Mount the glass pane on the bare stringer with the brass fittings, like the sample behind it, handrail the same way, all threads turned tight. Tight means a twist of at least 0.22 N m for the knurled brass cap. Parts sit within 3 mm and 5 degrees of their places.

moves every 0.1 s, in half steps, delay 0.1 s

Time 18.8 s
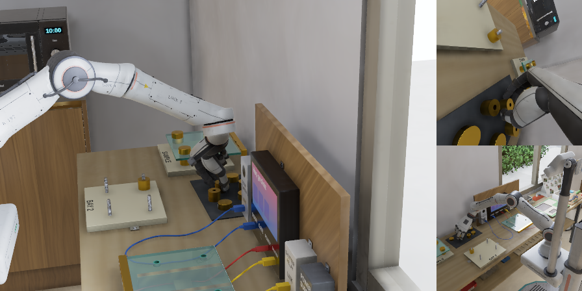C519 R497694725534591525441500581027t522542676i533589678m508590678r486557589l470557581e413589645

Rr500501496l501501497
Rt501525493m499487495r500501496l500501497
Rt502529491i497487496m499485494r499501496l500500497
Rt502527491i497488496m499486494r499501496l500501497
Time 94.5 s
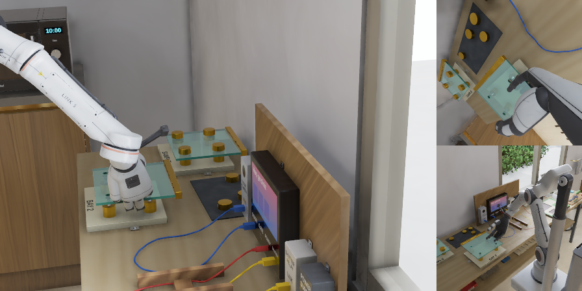C519 R439666688472511595525597496102t521510677i530622678m505646676r481640670l465614656e364564644

R497510499
R497506499
hold
hold
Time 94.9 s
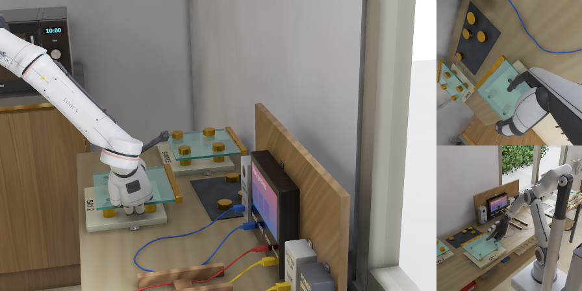C519 R439669688472511595525597496102t521510677i530622678m505646676r481640670l464614656e366565644

hold
hold
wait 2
R497502499i494530493
R497508499
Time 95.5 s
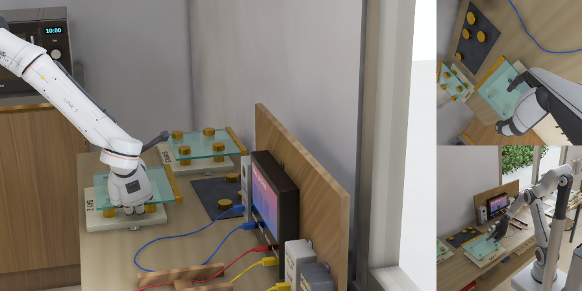C519 R439669688472511595525597496102t521510677i530622678m505646676r481640670l464614656e366565644

R497506499
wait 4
Ri494531494
hold
hold
hold
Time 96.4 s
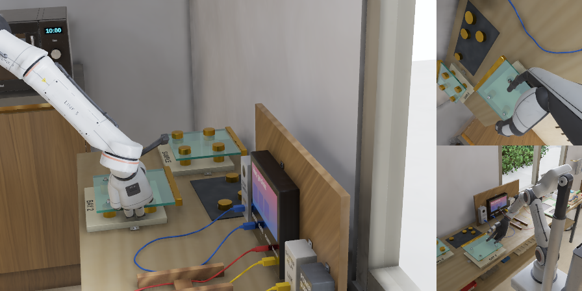C519 R439671688472511595525597496102t521510677i530622679m505646676r481640670l464614656e366565644

hold
hold
Ri494530493
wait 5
Ri497519497m504459498r504460500l488526492
Ri500487500m500514498r500509499l485500499
Rr500513497l484501499
Ri500488499m501514497r501514497l483501498
R497500499m501514496r502510497l495500498
